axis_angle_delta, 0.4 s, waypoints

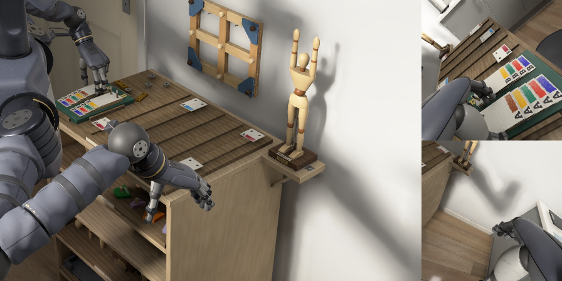R 341 -359 257, 0 0 -100, 94 34 0, 96, tips 15 -12 123, 21 106 124, 4 106 125, -13 107 122, -28 104 102. L 252 576 59, 0 0 -100, -49 87 0, 59, tips 16 -9 125, 24 -83 126, 6 -84 126, -10 -42 58, -22 -41 52. Base. Camera 126 -1453 1109, 21 82 -53, 97 -23 4

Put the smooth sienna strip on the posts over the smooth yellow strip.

right position: 0.1 0.1 -0.1; rotation: -0.87 0.42 -0.24 0.3
left position: 2.0 -4.6 4.0; rotation: 0.10 0.33 -0.94 0.8; gripper: 5.9; thumb: 0.0 -0.1 0.0; index: 0.0 0.0 0.0; middle: 0.0 -0.1 0.0; ring: 0.0 0.2 0.7; little: 0.1 0.2 0.7
base: 0.1 0.0 0.0
